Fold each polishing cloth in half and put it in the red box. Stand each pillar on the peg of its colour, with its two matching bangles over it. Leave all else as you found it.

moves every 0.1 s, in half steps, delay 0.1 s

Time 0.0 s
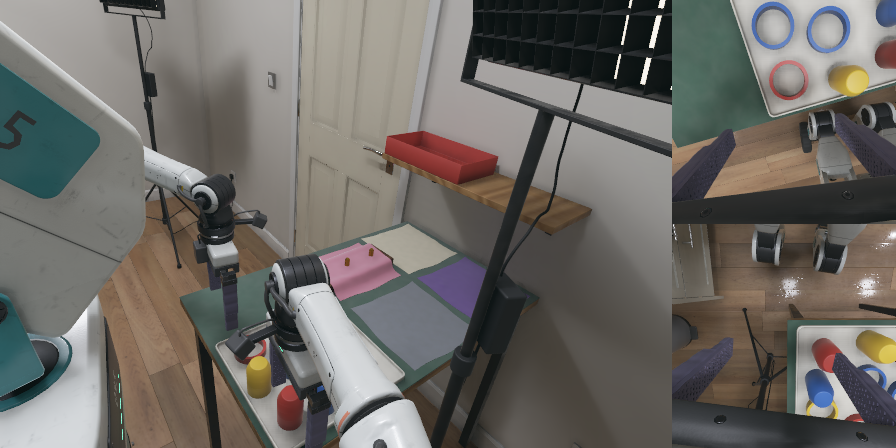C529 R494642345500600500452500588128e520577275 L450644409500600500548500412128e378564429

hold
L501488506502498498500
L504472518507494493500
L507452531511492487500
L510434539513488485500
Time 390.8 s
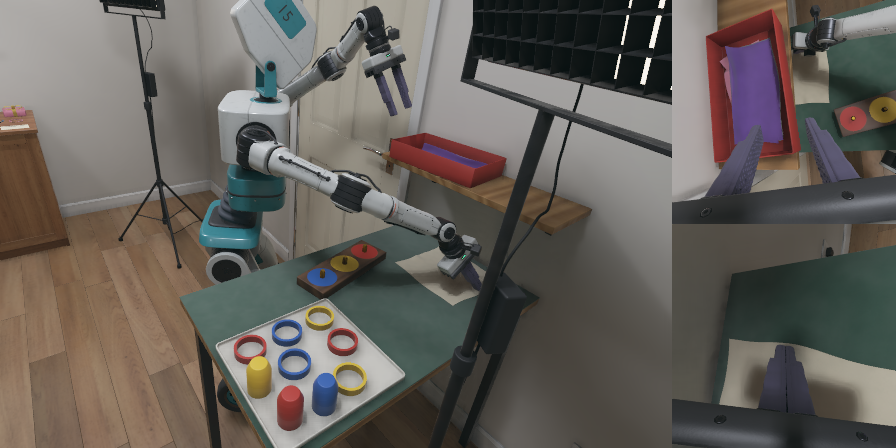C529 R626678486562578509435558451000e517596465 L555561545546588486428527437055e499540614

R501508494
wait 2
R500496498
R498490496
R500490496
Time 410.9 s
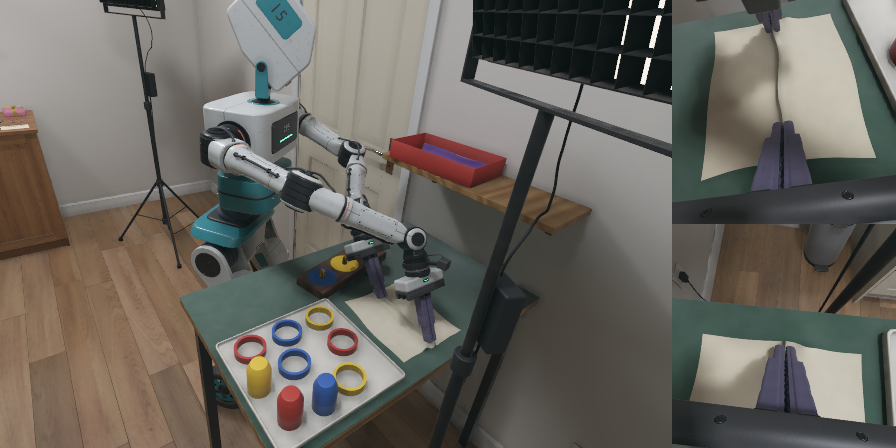C529 R575679428526588460417500444002e487592454 L548679468535578449418500443002e522608575

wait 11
R500508498 L498506498
R500506498 L498502498
R500504498
hold
hold
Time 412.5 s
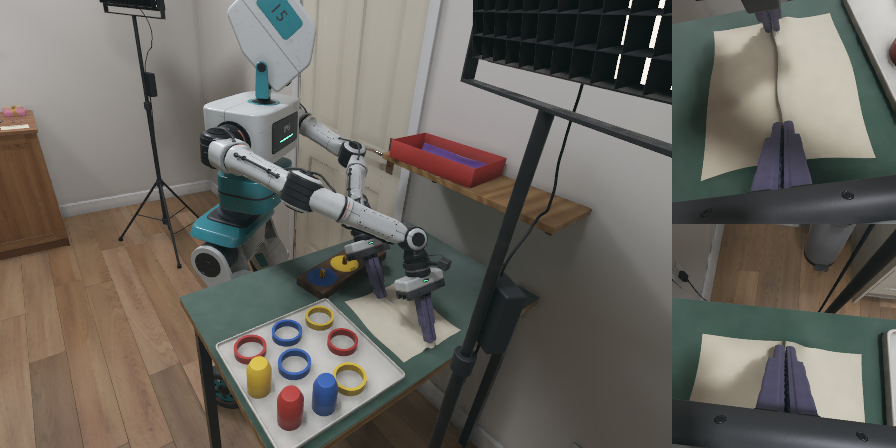C529 R575679428526588461417500444002e487592453 L548679468535579449418500443002e522608575

R498494500 L500490498
R498480500 L500478500
R500466500 L500464502500502500500
R500456502 L498456502
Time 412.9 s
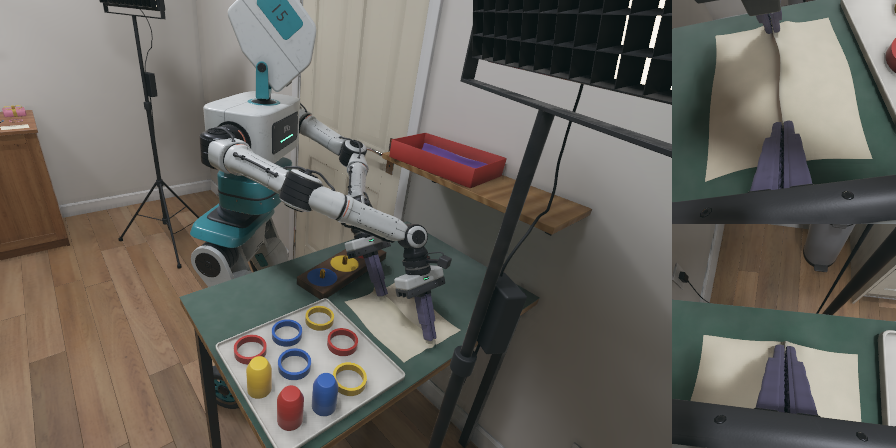C529 R574676428526588461417500444002e486591452 L548676468535579449417500443002e523607576

R498454504502500500500 L500454502
R498454502 L500454502
R498454502 L500454500
R498454504 L498454502e509470507
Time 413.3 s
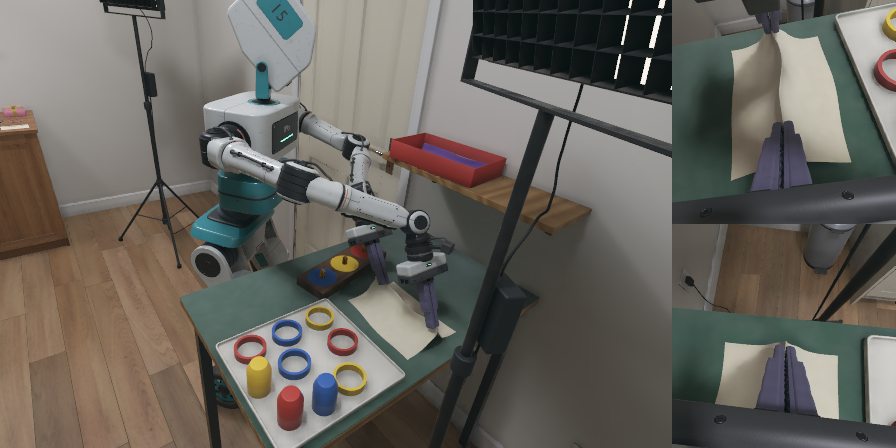C529 R574665429526588461417500444002e484584450 L548664468534579449417500444002e526601577

R498454502 L498454502
R498454502 L498454502
R498452504 L498454504
R498454504 L498454504
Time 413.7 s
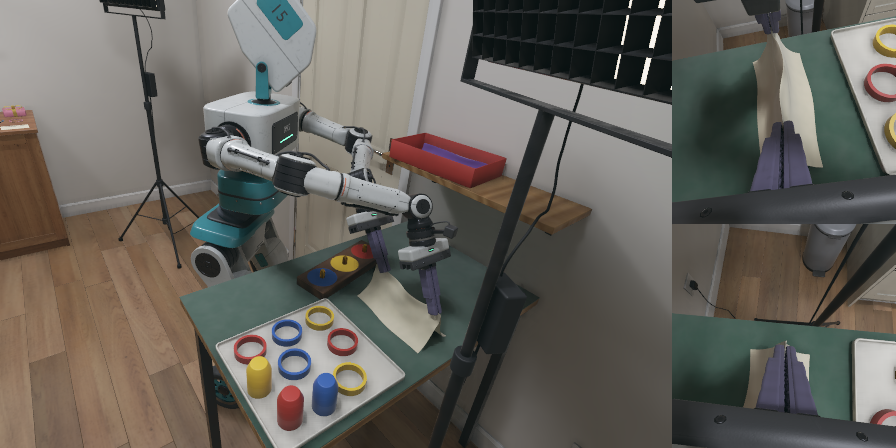C529 R574654430526588461417500444002e483579448 L547654469534579449417500444002e527595578

R498454502 L498454504
R498456502 L498456502
R498466504 L498464502
R500476502 L498476502
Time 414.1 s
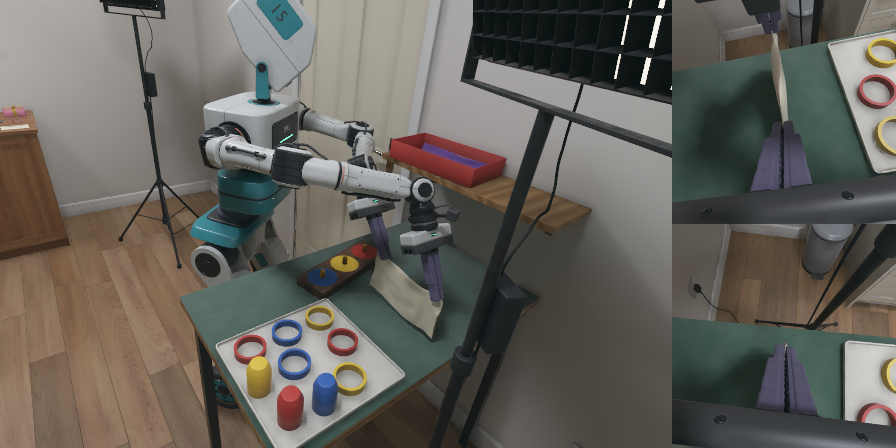C529 R573646430526588461417500444002e482575448 L547645470534579449417500444002e528592579

R500488500 L500488502
hold
hold
hold
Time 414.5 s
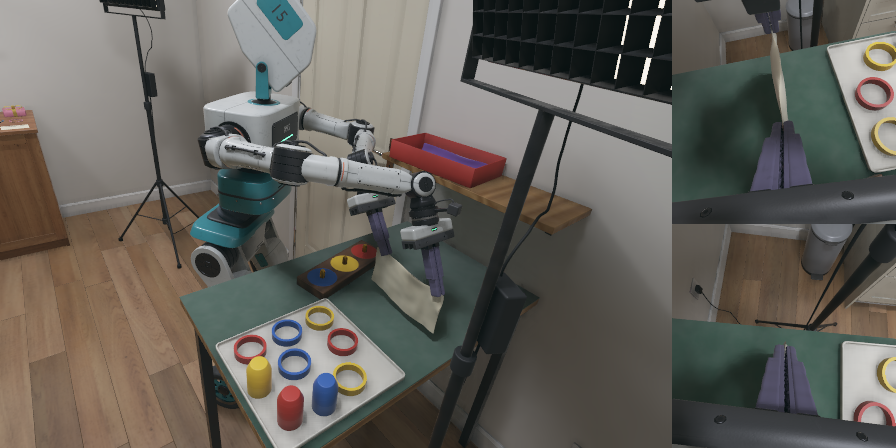C529 R573643430526588461417500444002e481574448 L546643470534579449417500444002e528590579

hold
hold
L500502500
hold
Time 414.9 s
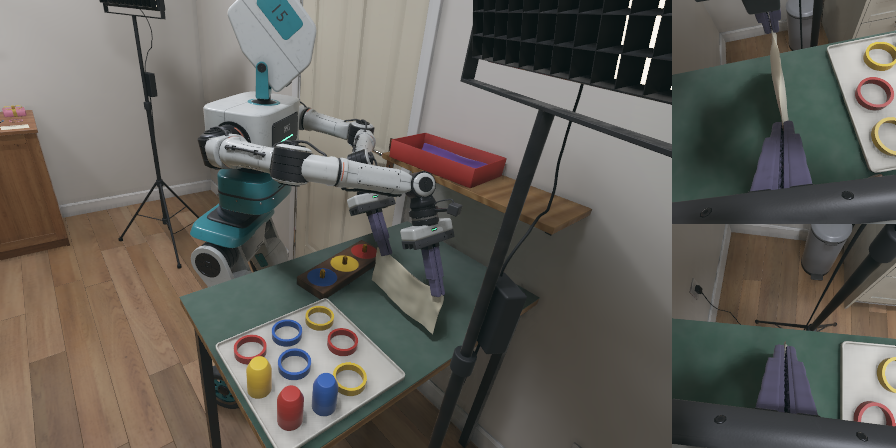C529 R573643430526588461417500444002e481574448 L546643470534579449417500444002e528590579

hold
hold
hold
hold
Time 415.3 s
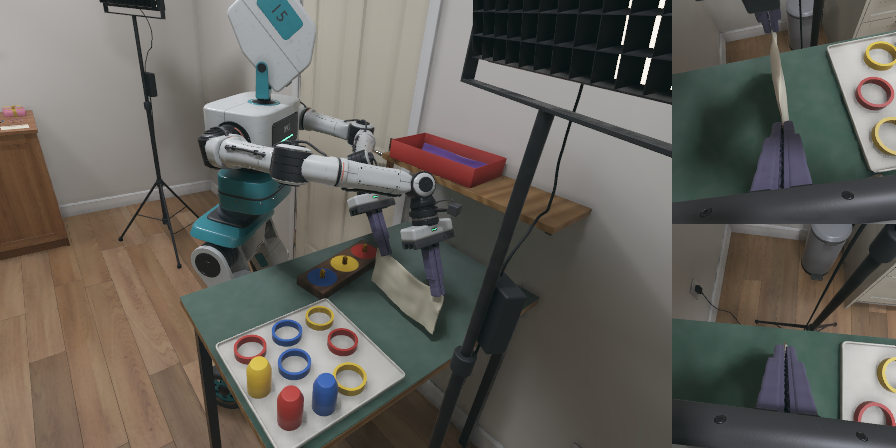C529 R573644430526588461417500444002e481574448 L546643470534579449417500444002e528590579

hold
R493482505500502498500 L497482506500502498500e504484504
R487462513502504496500 L493462515502506496500e509470513
R480440518505506494500 L488442525505506494500
